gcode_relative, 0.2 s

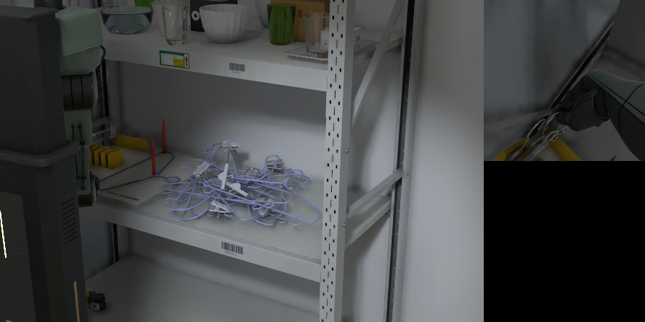R 692 453 180, 59 25 -77, 71 29 64, 0, tips 20 50 149, 31 58 150, 8 58 149, -14 52 68. Base. Camera -1274 -1101 901, 84 41 -35, 44 -90 -1

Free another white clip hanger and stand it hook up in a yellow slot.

G91 G1 X-0.2 Y-0.3 Z-13.7 A-0.2 B-0.1 C-0.5 S0.0
M100 (thumb) 0.1 1.2 -0.6
M100 (middle) -0.4 -0.9 -0.1
